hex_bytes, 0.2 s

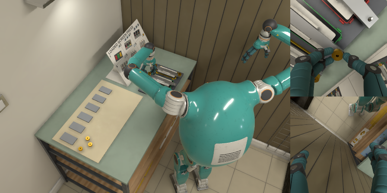R 666 1109 1167, 0 100 0, -97 0 -23, 126, tips 0 -75 146, 12 74 147, -12 74 147. L 34 1399 1319, 1 100 1, -98 1 -17, 19, tips 0 17 146, 12 -19 147, -12 -17 147. Base. Camera 2262, 0 79 62, 100 0 0

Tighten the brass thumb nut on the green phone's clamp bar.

8008008008008008000008008008008008008008008008007F97FD80A7E47F8D86FEB80074D7AB8008AF7C28008B67C5800800800
